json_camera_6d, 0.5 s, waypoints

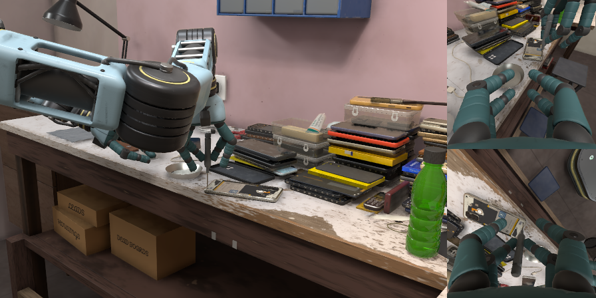R -32 20 960, 7 92 39, -99 11 -7, 44, tips 19 -30 131, 19 30 131, -19 10 129, -19 -14 131. L -160 0 1065, 89 46 -3, -17 27 -95, 20, tips 19 18 131, 19 -18 131, -19 -18 131, -19 18 131. Camera 1070, 1 -96 -27
{"right": {"position": [-0.032, 0.020, 0.960], "rotation": [0.110, 0.386, -0.916, -0.991, 0.108, -0.074], "gripper": 0.044, "thumb": [0.019, -0.030, 0.131], "index": [0.019, 0.030, 0.131], "middle": [-0.019, 0.010, 0.129], "ring": [-0.019, -0.014, 0.131]}, "left": {"position": [-0.160, 0.000, 1.065], "rotation": [0.430, -0.846, -0.317, -0.173, 0.268, -0.948], "gripper": 0.020, "thumb": [0.019, 0.018, 0.131], "index": [0.019, -0.018, 0.131], "middle": [-0.019, -0.018, 0.131], "ring": [-0.019, 0.018, 0.131]}}

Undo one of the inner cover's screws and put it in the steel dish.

{"right": {"position": [-0.018, 0.020, 0.965], "rotation": [0.779, 0.295, -0.554, -0.625, 0.294, -0.723], "gripper": 0.044, "thumb": [0.019, -0.030, 0.131], "index": [0.019, 0.030, 0.131], "middle": [-0.019, -0.005, 0.122], "ring": [-0.019, 0.004, 0.123]}, "left": {"position": [-0.160, 0.000, 1.065], "rotation": [0.430, -0.846, -0.316, -0.173, 0.267, -0.948], "gripper": 0.020, "thumb": [0.019, 0.018, 0.130], "index": [0.019, -0.018, 0.130], "middle": [-0.019, -0.018, 0.130], "ring": [-0.019, 0.018, 0.130]}}
